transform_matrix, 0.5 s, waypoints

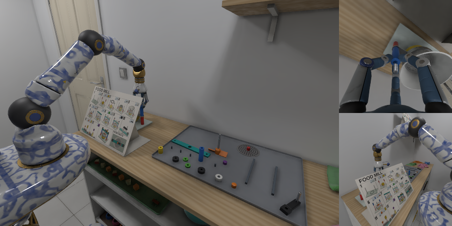R 615 29 147, -1 -1 -100, -2 100 -1, 16, tips 0 -16 146, 14 8 146, -13 8 146. Base. Camera -95 -683 504, 76 53 -38, 57 -82 0
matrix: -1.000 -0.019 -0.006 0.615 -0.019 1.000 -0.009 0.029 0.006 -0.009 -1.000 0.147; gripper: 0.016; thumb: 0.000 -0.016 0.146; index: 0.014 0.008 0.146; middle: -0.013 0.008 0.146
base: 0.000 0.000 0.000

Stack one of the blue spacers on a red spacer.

matrix: -1.000 -0.019 -0.005 0.615 -0.019 1.000 -0.009 0.029 0.006 -0.009 -1.000 0.147; gripper: 0.025; thumb: 0.000 -0.021 0.146; index: 0.019 0.011 0.146; middle: -0.019 0.011 0.146
